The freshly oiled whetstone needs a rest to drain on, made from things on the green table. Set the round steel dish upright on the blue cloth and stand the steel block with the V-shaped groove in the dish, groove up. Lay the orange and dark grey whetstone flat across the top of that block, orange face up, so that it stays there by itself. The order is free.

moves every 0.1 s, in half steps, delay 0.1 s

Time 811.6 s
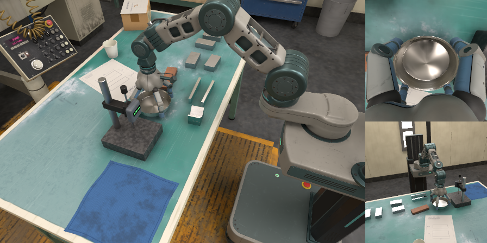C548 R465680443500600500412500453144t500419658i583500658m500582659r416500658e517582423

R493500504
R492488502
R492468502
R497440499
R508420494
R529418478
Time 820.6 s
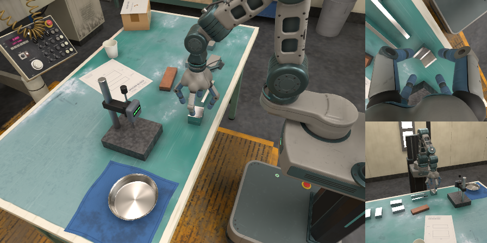C548 R509665424500600500469500405082t500449657i551500657m500550657r449500657e555555410

R496516502500500500500
hold
hold
hold
hold
hold
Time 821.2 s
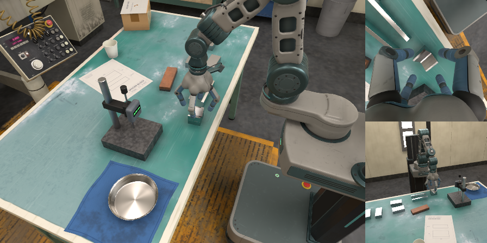C548 R509668425500600500470500405083t500449657i552500657m500551657r449500657e553555411

R495504503
hold
R496502505
hold
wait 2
R493514499
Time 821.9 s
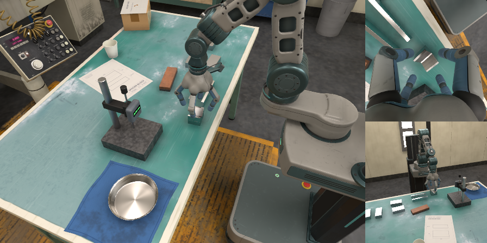C548 R509668425500600500470500405083t500449657i552500657m500551657r449500657e553555412

R491528500
R491542500
R494550501
R496548502
R496540502
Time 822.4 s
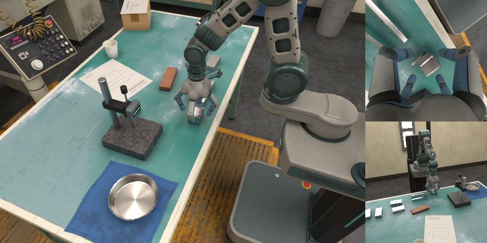C548 R508676425500600500470500405083t500449657i552500657m500551657r449500657e546558414

R496530502
R496522502
R496514502
hold
hold
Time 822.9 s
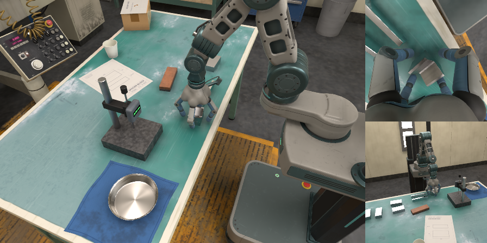C548 R508683425500600500470500405083t500449657i552500657m500551657r449500657e540560415

hold
Rt500512500i488500500m500488500r512500500
hold
Rt500512500i488500500m500488500r512500500
Rt500512500i488500500m500488500r512500500
Rt500512500i488500500m500488500r512500500
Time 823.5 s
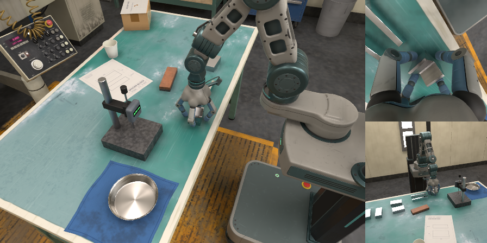C548 R508683425500600500470500405061t500460657i541500657m500540657r460500657e540560415

Rt500501500i492500500m500499500r507500500
Rt500510495i488500495m500484493r511500495
Rt500520490i475500487m500468485r524500487
Rt500528486i465500479m500458477r534500480
Ri466500481
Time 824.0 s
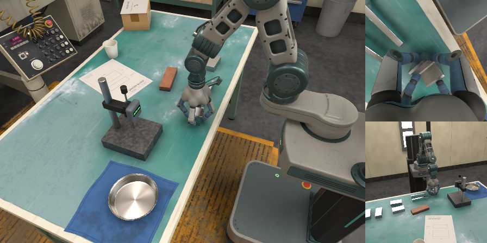C548 R508683425500600500469500405054t500464657i533500657m500537657r469500656e540560415

R496492500t500526488r532500482
R496474500
R493448499
R493424495
R485408476
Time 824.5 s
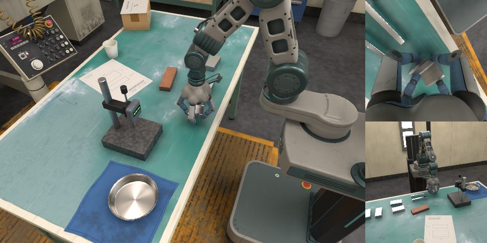C548 R508678425500600500470500405053t500465657i532500656m500537657r470500656e545558414

R474410451e593474436
R461428428
R453454412
R451474404
R448488399
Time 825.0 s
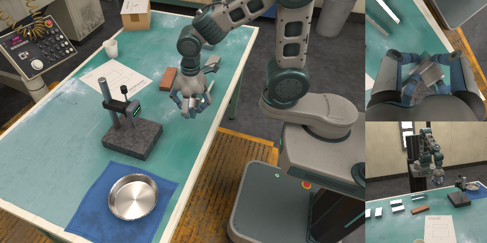C548 R501659410499600500469500405053t500465657i532500656m500537657r470500656e554554403

R445496398
R444498401
R443496401
R440496401
R436496403
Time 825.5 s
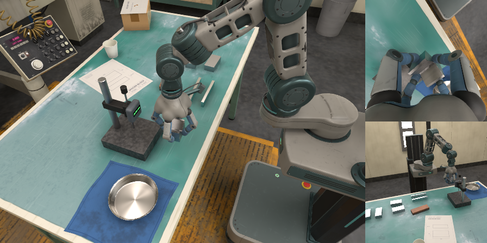C548 R488658383500600500469500405053t500465657i532500656m500537657r470500656e543557390

R435496405
R434496406
R432498407
R430502408
R429506411r531501483
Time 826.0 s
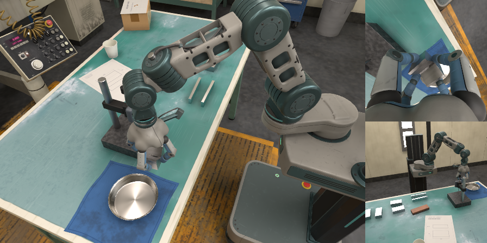C548 R471658358500600500469500405053t500465657i532500656m500537657r470500656e529565376

R437512420
R448522437
R463528461
R479528482
R489518497
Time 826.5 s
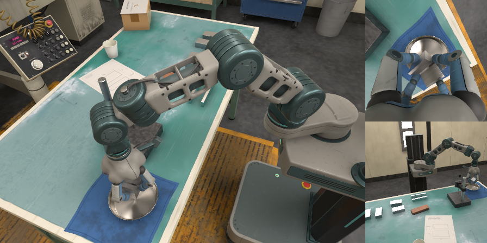C548 R458663340501600501470501405053t500465657i532500656m500537657r470500656e517579364

hold
hold
R495496498
hold
hold
hold
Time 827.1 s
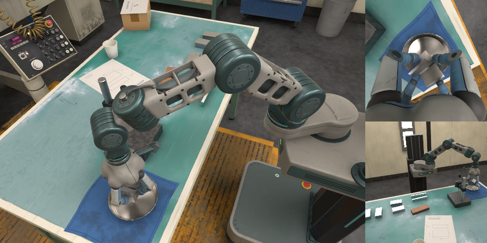C548 R457666339500600500470500405053t500465657i532500656m500537657r470500656e516580364

R496496497
hold
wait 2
R493510499
R494524501
R494538501i467501482m500459477r531501484
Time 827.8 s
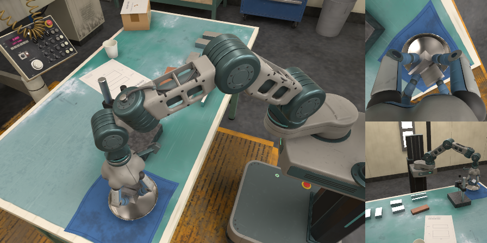C548 R457668339499600500470500405053t500465657i532500656m500537657r470500656e516581364

R496544500
R495538498
R495528498
R495518498
R495514498
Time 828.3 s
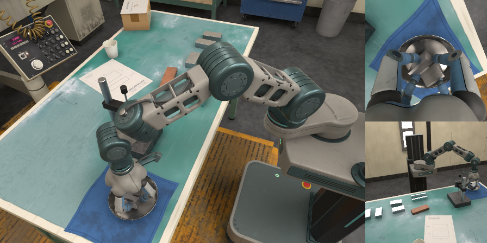C548 R457678339500600500470500405053t500465657i532500656m500537657r470500656e514585363

R495506498
hold
R495500498
Ri467501482r530501484
R495504498t500520492i475501488m500468485r524501489
Rt500507498i491500497m500488496r508500497
R495502498t500499500i501500500m500501500r499500500
Rt500497500i503500500m500503500r497500500
R495500498t500495500i505500500m500505500r495500500
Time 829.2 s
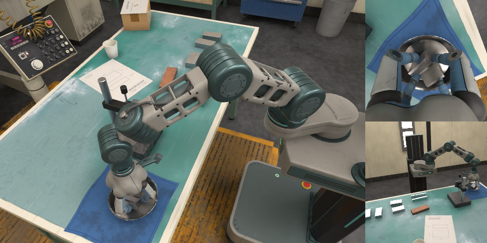C548 R457680339499600500470500405056t500463657i533500657m500538657r468500656e513586363

R495486498t500487500i516500500m500513500r483500500
R496468500m500511500r484500501
R501444506t500493501i511500501m500507500r488500501
R509426516
R528426539
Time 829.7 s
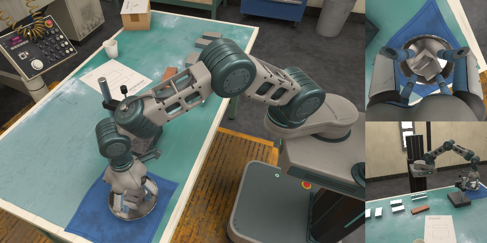C548 R457672340499600500470500405080t500450657i548500657m500550657r452500657e515582364

R545438562501498497500
R555460577501494497500
R562480585501490497500e592422544
R563494589501486497500e594432545
R565500588501482497500
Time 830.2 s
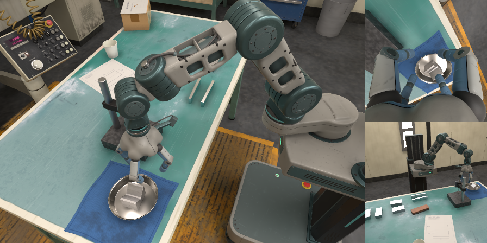C548 R470658356499600500473500404080t500451658i550500658m500550657r451500657e529566375

R563502591501480497500
R561502592501480497500
R556502595501478497500
R549502599501478497500
R528504603502478499500
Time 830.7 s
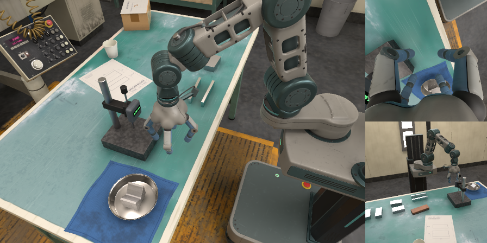C548 R488658381499600500492500400080t500451658i550500658m500550657r451500657e543557390

R510504608502478499500
R495502609501478497500
R487502611499480498500
R483502611500480500500
R480502611500478500500
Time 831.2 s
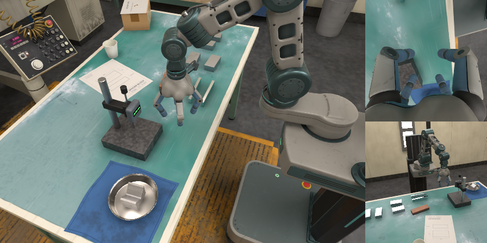C548 R492658409500600499512499401080t500451658i550500658m500550657r451500657e546556405

R478500612502478499500
R478500612503478501500
R476500613501478502500
R476502613500480500500
R476504613501480502500
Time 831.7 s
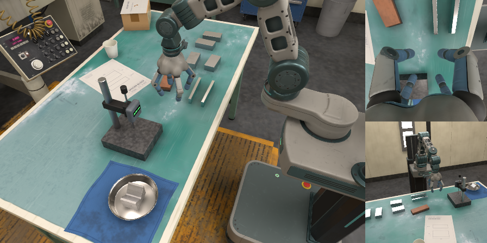C548 R488658439500600500533500406080t500451658i550500658m500550657r451500657e542561421

R475506611501478502500
R475506611501480502500
R475512613503484501500
R475518611503488501500
R476524604501490502500
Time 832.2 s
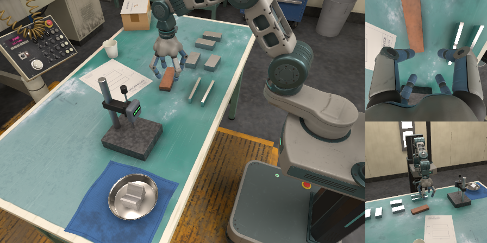C548 R483659469500600500550500413080t500451658i550500658m500550657r451500657e535571438

R476534583
R482542560501498502500
R486540533
R490532515
R492518506
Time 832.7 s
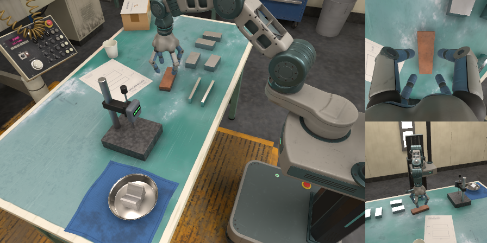C548 R480668487500600499554500416080t500451658i550500658m500550657r451500657e531584450

R493508504
hold
hold
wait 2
R492504506
hold
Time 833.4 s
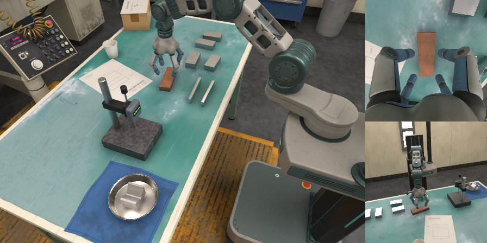C548 R480670487499600500554501416080t500451658i550500658m500550657r451500657e530584450

hold
hold
R494512506t500491500i509500500m500509500r490500500
R493526508
R493538508499502498500
R492544506
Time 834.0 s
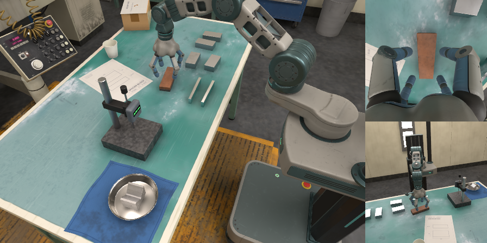C548 R480673487499600500554500416094t500443658i556500658m500556657r444500657e530585451

R491542505
R493534504
R494526506
R492520506
R492514506
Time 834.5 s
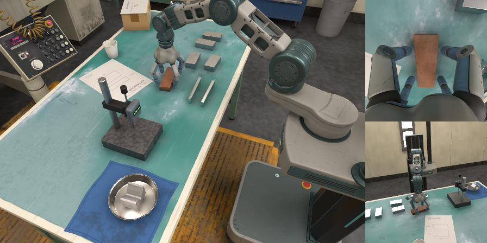C548 R480682487500600500553500415097t500442658i558500658m500558657r442500657e528590452

hold
hold
hold
Rt500512500i488500500m500488500r512500500
hold
Rt500512500i488500500m500488500r512500500
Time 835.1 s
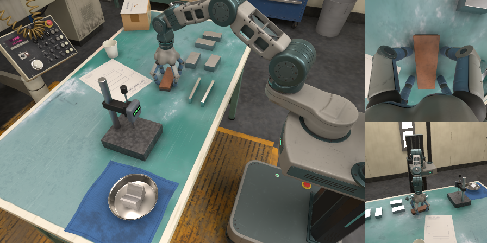C548 R480683488500600500553500415088t500447658i554500658m500554658r446500658e528590452

Rt500512500i487500500m500488500r512500500
Rt500503500i499500500m500500499r511500500
Rt500510497i484500496m500485497r514500497
Rt500520492i469500488m500469489r528500489
Rt500528489i456500481m500457482r539500482
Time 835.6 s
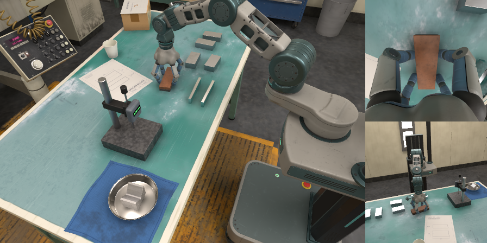C548 R480683488500600500553500415072t500456658i547500658m500547658r456500658e528590452

R493494504
R493478504t500526490i459500482
R492452502
R494428497
R498414479
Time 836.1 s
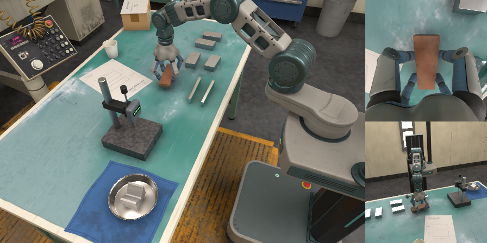C548 R480676487500600500553500415069t500458657i545500657m500545657r457500657e529588451

R503416451
R508434426
R510454408
R511474399e558416417
R512486396499502498500
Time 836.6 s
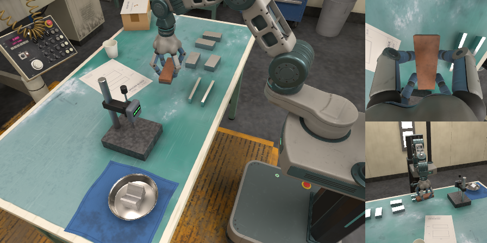C548 R482659469499600500553501415069t500458657i545500657m500545657r457500657e535572440

R511494394
R512498396499502498500
R513500393499502498500
R512500391499502498500
R511498394499502498500t500525491i459501482m501459482r537501483
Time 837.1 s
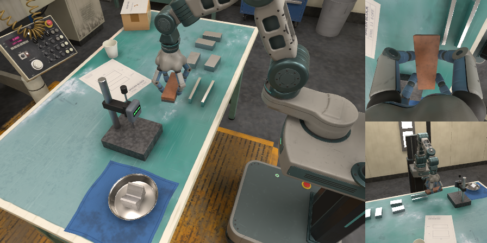C548 R487658440499600500552501414069t500458657i545500657m500545657r457500657e541562423

R511498394499502498500i459501482m501459482r537501483
R509500395499502498500i459501482m502459482r537501483
R509500393499502498500i459501482m502459482r537501483
R509500393i459501482m502459482r537501483
R506498392498502501500i459501482m502459482r537501483
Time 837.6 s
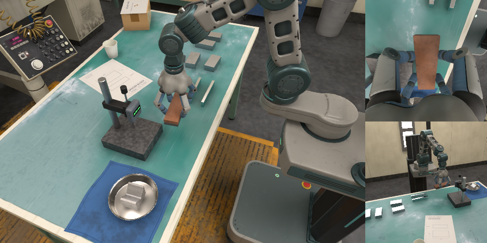C548 R491658411500600501549501413069t500458657i545500657m500545657r457500657e545557408

R500498394i459501482m502459482r537501483
R486500394499502498500i459501482m502459482r537501483
R469500396499502498500i459501482m502459482r537501483
R452502403i459501482m502459482r537501483
R441502407500502500500i459501482m502459482r537501483
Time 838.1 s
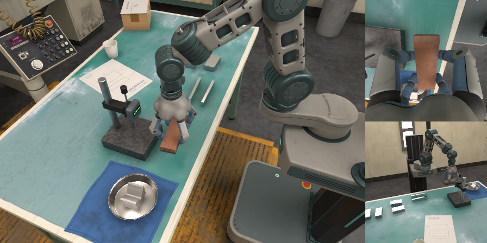C548 R488658383500600500548500412069t500458657i545500657m500545657r457500657e544557395

R436502407i459501482m502459482r537502483
R435502408498502501500i459502482m502459482r537502483
R434502411498502501500i459502482m502459482r537502483
R433502413i459502482m503459482r537502483
R435502412i459502482m503459482r537502483
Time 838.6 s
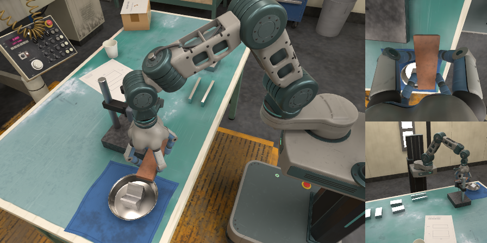C548 R471659358501600500546500411069t500458657i545500657m500545657r457500657e530565381

R440502421i459502482m503459482r537502483
R447502435i459502482m503459482r537502483
R457502450i459502482m503459482r537502483
R469500464i459502482m503459482r537502483
R479498477i459502482m503459482r537502483
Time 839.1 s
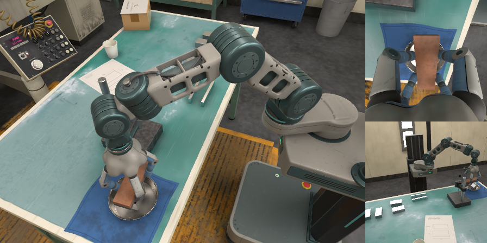C548 R459659342501600500546500411069t500458657i545500657m500545657r457500657e519577368

Ri459502482m503459482r537502483
Ri459502482m503459482r537502483
Ri459502482m503459482r537502484
R495500498i459502482m503459482r537502484
Ri459502482m503459482r537502484
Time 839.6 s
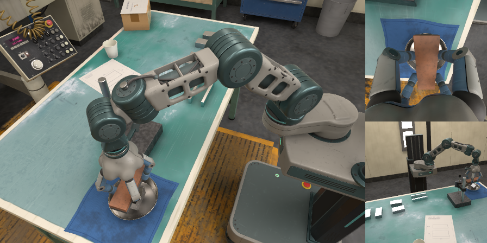C548 R457659339500600500546500411069t500458657i545500657m500545657r457500657e517579366

Rt500524492i459502482m503459482r537502484
R494498497i459502482m503459482r537502484
Ri458502482m503459482r537502484
Ri458502481m503459481r537502483
Ri458502481m503459481r537502483
Ri459502482m503459482r537502484
R495502498i459502482m503459482r537502484
R495514498i459502482m503459482r537502484
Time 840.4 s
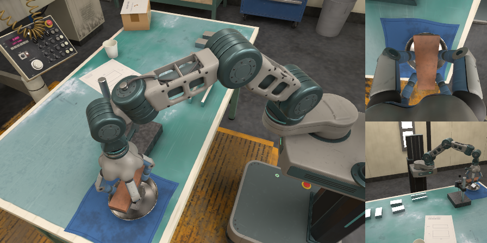C548 R457659339500600500546500411069t500457657i545500657m500545657r457500657e517579366

R493526499i458502482m503459482r537502484
R493532499i458502482m504459482r537502484
R495530498i458502482m504459482r537502484
R495524498i459502482m504459482r537502484
R495520498i459502482m504459482r537502484
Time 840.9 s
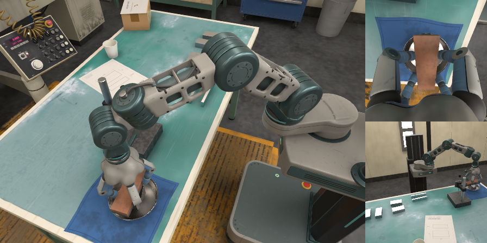C548 R457666339500600500546500411069t500457657i545500657m500545657r457500657e516581366

Ri458502482m504459482r537502484
Ri458502482m504459482r536502484
Ri459502482m504459482r536502484
Ri459502482m504459482r536502484
R495504498t500518494i468502488m503468488r528502489
R494502497t500506498i489501497m501489497r510501497
Rt500499500i501500500m500501500r499500500
Rt500497500i503500500m500503500r497500500
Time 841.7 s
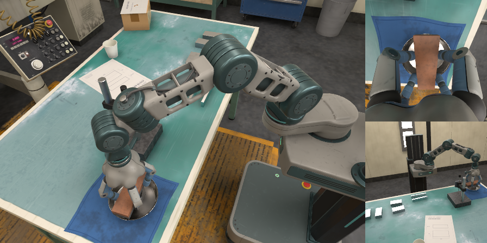C548 R457668339500600500546500411070t500457657i546500657m500545657r457500657e515582366

R495498498t500496500i505500500m500505500r496500500
R495488498t500482500i517500500m500517500r482500500
R495472498t500467499i531500499m500532499r467500499
R497450499t500463499i537500499m500537499r460500499
R503430501t500470501i532500500m500533500r469500501
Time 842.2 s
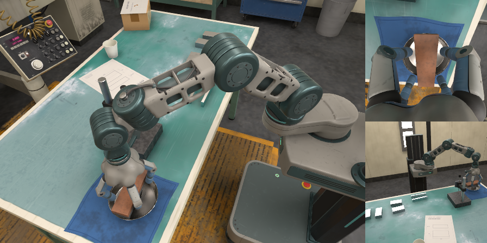C548 R457665339500600500546500411104t500438657i561500658m500561658r440500658e516581366

R516420505t500485502m500520500r482500501
R529424512t500492501i509500500m500509500r490500500
R537440514
R539456513t500498499r498500499
R530472509e567448503
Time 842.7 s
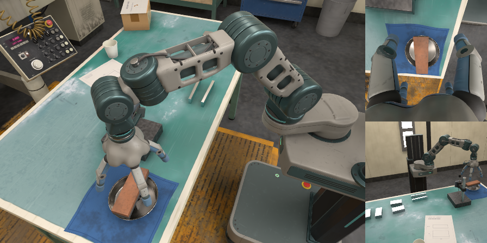C548 R464646341499600500546500411160t500407658i593500658m500594657r407500658e525570370

R517482507
R505494502
R498500501
hold
hold
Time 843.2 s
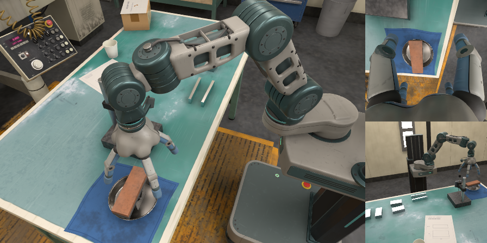C548 R469641343500600500546500411160t500407657i594500658m500594657r407500657e530566371

hold
hold
hold
hold
hold
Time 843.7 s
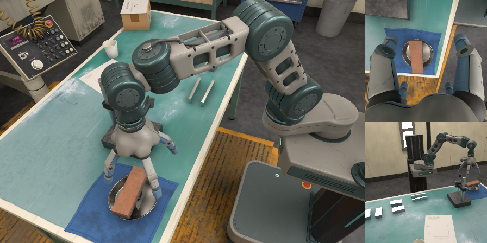C548 R469641343500600500546500411160t500407657i594500658m500594657r407500657e530566371

hold
hold
hold
hold
hold
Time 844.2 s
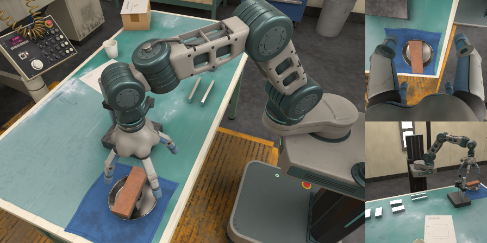C548 R469641343500600500546500411160t500407657i594500658m500594657r407500657e530566371

done
